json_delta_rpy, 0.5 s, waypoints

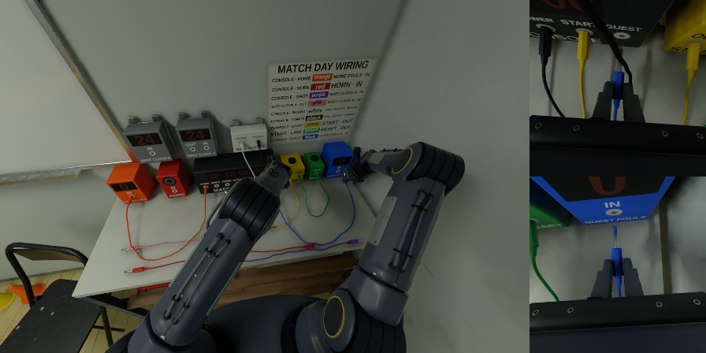R 591 -491 62, 42 0 -91, 0 -100 0, 13. L 589 -137 65, 42 1 -91, 1 -100 0, 13. Base. Camera 52 -16 726, 68 -11 -72, -16 -99 0

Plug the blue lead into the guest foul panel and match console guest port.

{"right": {"position": {"x": 2.1, "y": -0.1, "z": -4.2}, "grip": 0.00}, "left": {"position": {"x": 3.2, "y": 0.7, "z": -5.9}, "grip": 0.00}, "base": {"forward": -0.1, "left": 0.0, "turn_left": 0.0}}
